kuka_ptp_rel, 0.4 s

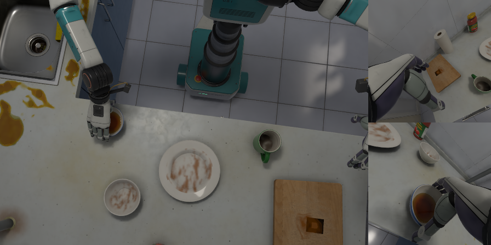R joints 90 87 -104 119 53 -46 49, 466 -387 49, 0 0 -100, 100 -3 0, 93, tips 15 -25 115, 21 113 113, 4 111 120, -12 110 117, -29 107 95. L joints 106 68 -61 111 83 -98 40, 480 310 380, 0 0 -100, -100 0 0, 93, tips 15 10 122, 21 -103 119, 4 -105 123, -13 -106 119, -28 -102 98. Torso joints 364. Camera 614 -108 1157, -16 -1 -99, -13 99 1

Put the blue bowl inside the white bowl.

R: SET_thumb({thumb_x -0.1, thumb_y 21.9, thumb_z 8.8})
R: SET_index({index_x 0.1, index_y -10.0, index_z 4.3})
R: SET_middle({middle_x 0.0, middle_y -1.8, middle_z -1.1})
R: SET_ring({ring_x 0.0, ring_y -1.5, ring_z 0.8})
R: SET_little({little_x -0.1, little_y -2.1, little_z 1.6})
